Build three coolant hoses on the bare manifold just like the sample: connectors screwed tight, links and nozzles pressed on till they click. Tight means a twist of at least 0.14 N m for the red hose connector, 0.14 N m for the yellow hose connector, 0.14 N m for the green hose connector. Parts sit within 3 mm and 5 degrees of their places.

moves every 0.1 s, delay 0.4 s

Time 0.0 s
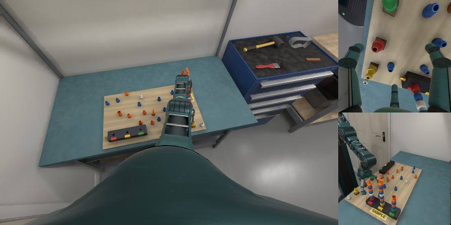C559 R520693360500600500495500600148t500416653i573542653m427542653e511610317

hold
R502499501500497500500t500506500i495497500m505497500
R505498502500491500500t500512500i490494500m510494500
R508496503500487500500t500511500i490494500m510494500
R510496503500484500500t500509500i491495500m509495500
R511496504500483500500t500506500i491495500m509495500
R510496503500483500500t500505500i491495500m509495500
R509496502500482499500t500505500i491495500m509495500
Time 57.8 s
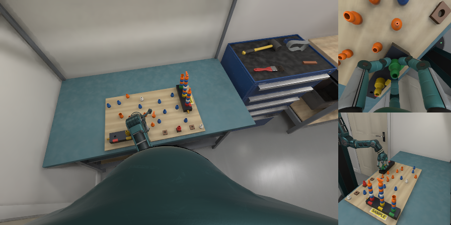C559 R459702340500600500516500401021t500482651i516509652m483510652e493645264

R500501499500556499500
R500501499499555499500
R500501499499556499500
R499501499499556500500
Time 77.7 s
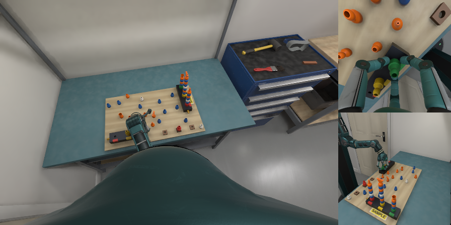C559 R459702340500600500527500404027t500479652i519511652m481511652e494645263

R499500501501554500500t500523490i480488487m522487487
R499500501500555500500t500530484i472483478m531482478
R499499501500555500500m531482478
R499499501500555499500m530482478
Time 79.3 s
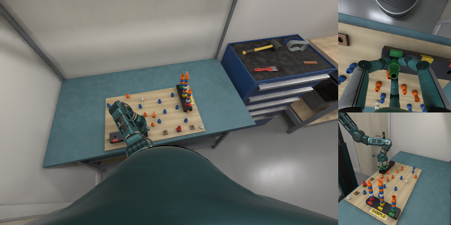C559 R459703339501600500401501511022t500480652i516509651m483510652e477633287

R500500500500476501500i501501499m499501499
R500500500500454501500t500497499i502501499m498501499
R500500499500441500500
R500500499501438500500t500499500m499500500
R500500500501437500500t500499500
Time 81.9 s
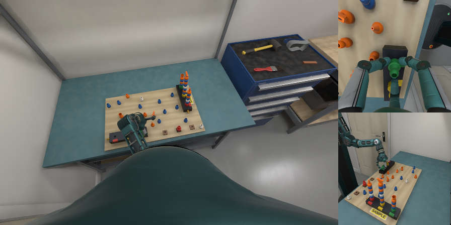C559 R459703339500600499456499410021t500481652i516509652m484509652e488643268

R500499500499558500500
R500499500499538499500
hold
R501499499500503500500t500525487i474484482m527483481
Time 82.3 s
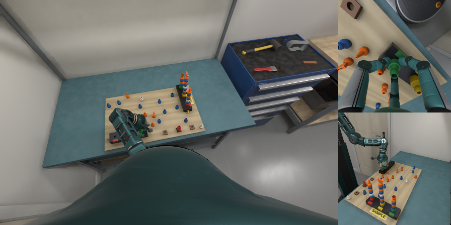C559 R459703339499600501403500478021t500481652i516509652m484509652e479637281

Rt500520490i480487487m522486486
Ri480487487m522486486
Rt500516492i483489490m518488489
R500499499500499500500t500506498i494496497m507496497
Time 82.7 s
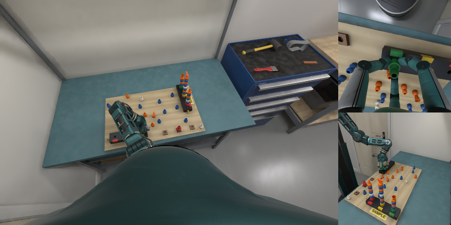C559 R459703339500600500401500511021t500481652i516509652m484509652e477633286

R500499499500498500500t500499500i501500500m499500500
Rt500499500
R501499500500494501500t500499500i501501500m499501500
R500500500500474501500t500498499i501501499m499501499
R500500500500452500500t500497499i503501499m498501499
R500500499500440500500
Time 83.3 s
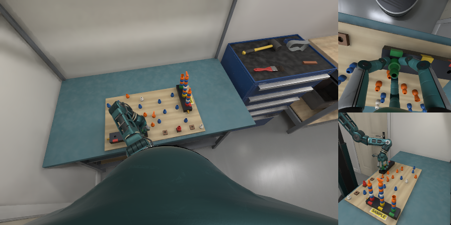C559 R459703339500600500401500510025t500479653i518510652m482510653e476633286

R500500499500438500500i502501500m498501500
R501500499501438500500i501501501
R501500500501438501500m499501501
R501500500501440501500
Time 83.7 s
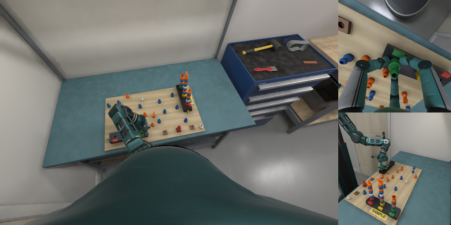C559 R459702339500600499406499466029t500476652i519511651m480511652e481639278

R500500501501443501500
R500500501501461501500
R500499501501483501500
hold
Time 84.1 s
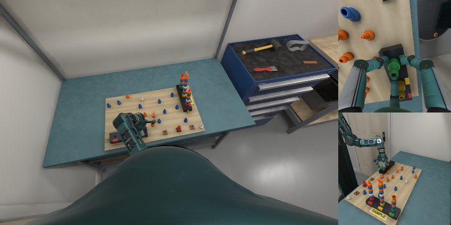C559 R459703339500600499467499406033t500475652i521512652m479512652e490644267

hold
R500501500500501500500i499499501m502499500
R500501500500502500500t500506501i496498501m505497500
Rt500509501i496498500
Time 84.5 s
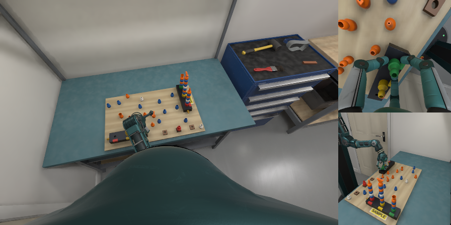C559 R459702340500600500512500401033t500475652i521512652m478512653e492645264

R500500500500505500500t500504500i494497499m505497499
R500500499500523500500i497498499m502499499
R500501499499543500500t500510494i486492493m514492493
R500500500499556500500t500520489i477487485m524486485
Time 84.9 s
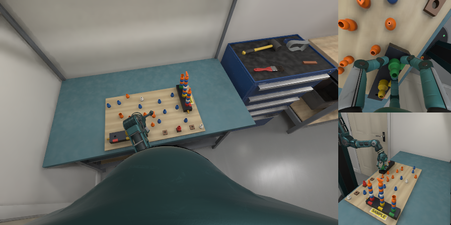C559 R459703340500600500510500400028t500478653i519511653m481511653e492645264

R500500500500561499500t500527484i469482477m531482477
R499500500500563499500t500527485
R499499500500562499500
R500499500500563500500m530482478
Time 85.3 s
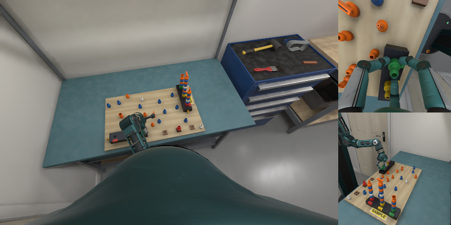C559 R459703339499600499470499405023t500480652i517510652m483510652e488644268

R500499500500561500500
R500498500499543499500
R500498500499519499500
Rt500525487i471483480m529483480
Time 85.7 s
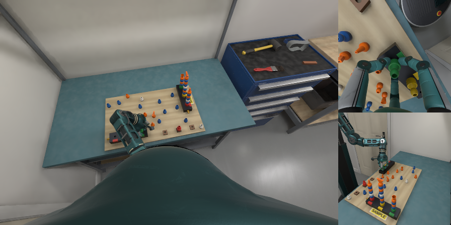C559 R459703339500600500407500463021t500481652i516509652m484509652e479637280

Rt500519491i478487487m522486486
Rm522487487
Ri478487487
Rt500512495i486492493m514491493
